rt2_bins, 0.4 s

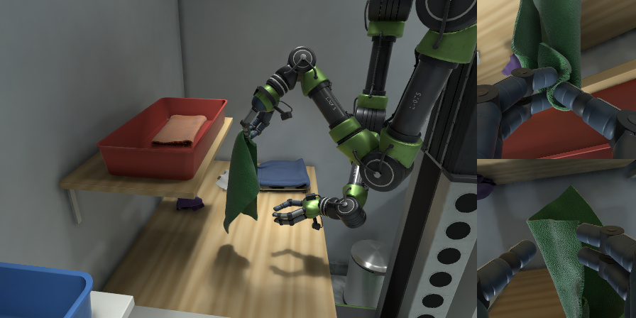R 386 29 180, 96 3 -28, -2 100 4, 35, tips 0 -26 145, 12 25 146, -12 25 147. L 485 63 475, 43 -12 -89, 54 83 14, 0, tips 0 6 141, 12 -8 144, -12 -9 144. Base. Camera 392 937 806, 13 -89 -43, -99 -14 0

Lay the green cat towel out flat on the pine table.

0 130 132 131 126 131 119 184 128 128 128 128 128 128 128 128 128 128 128 127 121 124 140 255 128 128 128 128 128 128 128 128 128 128 128 128
